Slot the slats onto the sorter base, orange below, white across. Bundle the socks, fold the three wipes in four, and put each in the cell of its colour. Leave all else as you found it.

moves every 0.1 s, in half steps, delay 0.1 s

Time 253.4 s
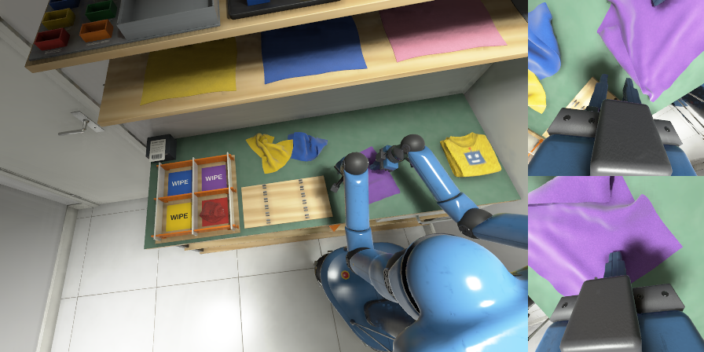C566 R592759361470595505516500599000e647713288 L557739347507598519569509428026e555718263

L515510522485470490495
L515510522486470488500
L517508523488472488495
L517508523485472490500
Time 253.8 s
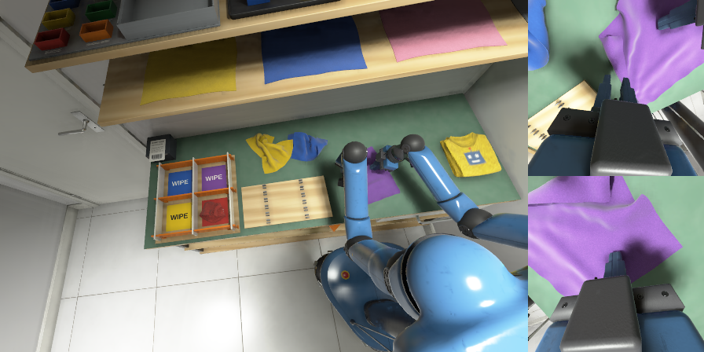C566 R592759361470595505516500599000e647713288 L560741351511599512582497443016e555716272

L517510521485472490495
L517510523485472490500
L519508523486472488497
L517508523487472490500
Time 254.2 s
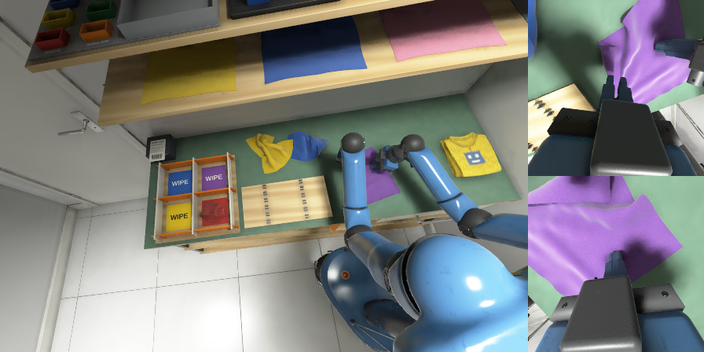C566 R592759361470595505516500599000e647713288 L564744357519598502592483466005e555713280

L517510523487470490495
L517510521486470488500
L518514517485474490500
L522528517493484495500
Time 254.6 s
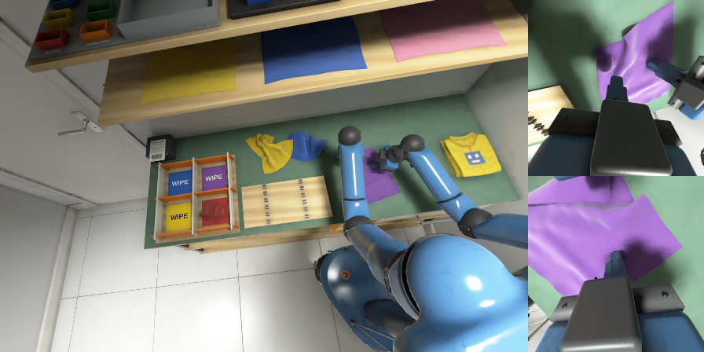C566 R592759361470595505516500599000e647713288 L568747361526596497596474487000e555711286

L526544516498494498500
L525546512500498498500
L519542507
L514532504
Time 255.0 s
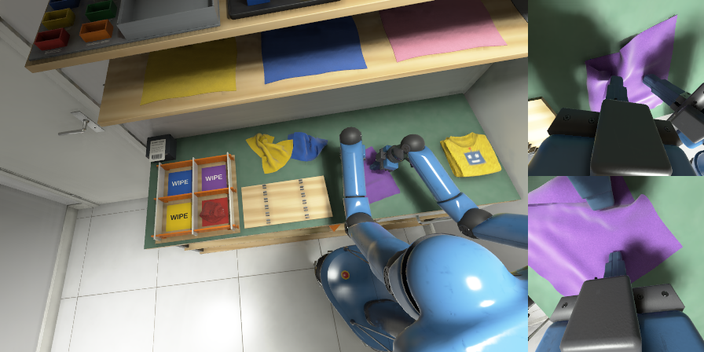C566 R592759361470595505516500599000e647713288 L573756364527596497596473489000e556710286

L510522501
L506510501
L502504500
hold
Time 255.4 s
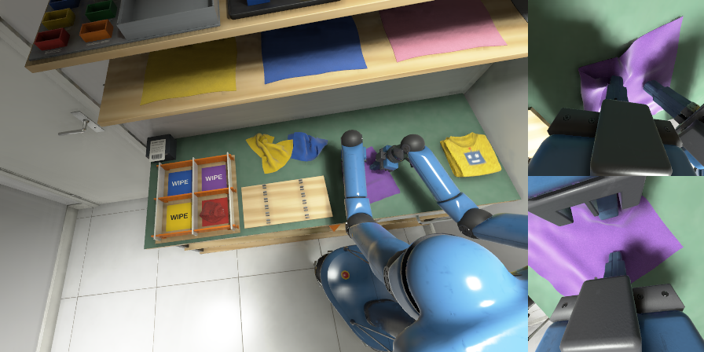C566 R592759361470595505516500599000e647713288 L574759364527596497596473489000e556710286

hold
hold
L494498501
L486498502
L477500503
